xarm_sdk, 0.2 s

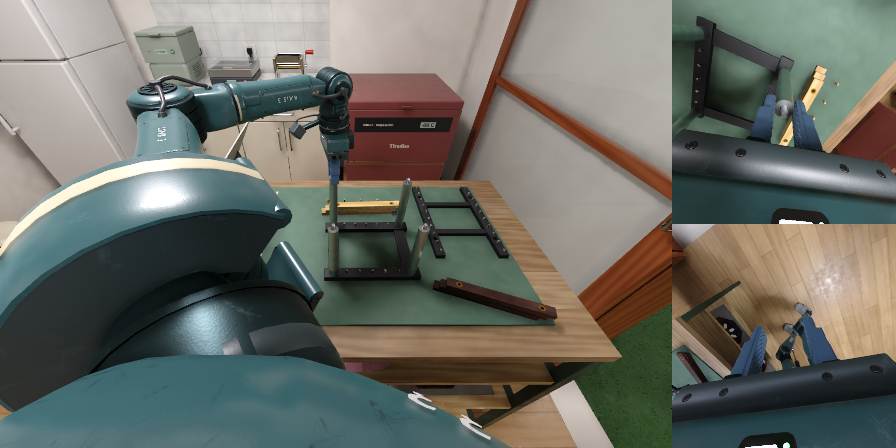R 388 -391 322, 0 1 -100, -73 -68 0, 46. L 380 555 198, 0 0 -100, 37 93 -1, 22. Base. Head 57 43. Camera 74 70 567, 40 62 -68, 84 -54 0
right.set_servo_cartesian([387.8, -391.2, 321.7, -179.9, 0.5, -46.8])
right.set_gripper_position(352)
left.set_servo_cartesian([379.9, 555.4, 197.7, -179.7, -0.2, 158.4])
left.set_gripper_position(169)
base.move(0.0, 0.0, 0.0)
head.move(57.2, 42.9)

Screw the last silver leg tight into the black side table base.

right.set_servo_cartesian([387.8, -391.3, 321.5, -179.9, 0.5, -46.8])
left.set_servo_cartesian([379.3, 554.6, 189.7, -179.7, -0.1, 158.4])
left.set_gripper_position(0)
head.move(57.1, 42.9)
